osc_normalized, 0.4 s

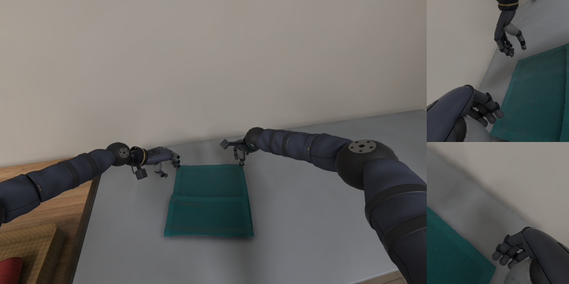R 727 -110 865, -4 -1 -100, 99 16 -4, 36, tips 15 21 124, 21 72 125, 4 72 125, -12 73 122, -28 75 109. L 653 166 886, 14 -19 -97, -62 75 -23, 36, tips 15 -21 124, 21 -72 125, 4 -72 125, -13 -73 122, -28 -75 109. Base. Head 0 40. Camera 135 0 1464, 77 0 -64, 0 -100 0

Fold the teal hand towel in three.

[0.000, 0.000, 0.000, 0.000, 0.000, 0.000, 0.25, 0.000, 0.000, 0.000, 0.000, 0.000, 0.000, 0.000, 0.000, 0.000, 0.000, 0.000, 0.000, 0.000, 0.000, 0.000, 0.167, -0.044, -0.014, 0.085, 0.132, 0.399, 0.25, 0.000, 0.000, 0.000, 0.000, 0.000, 0.000, 0.000, 0.000, 0.000, 0.000, 0.000, 0.000, 0.000, 0.000, 0.000, 0.000, 0.000, 0.000, 0.000, 0.000]
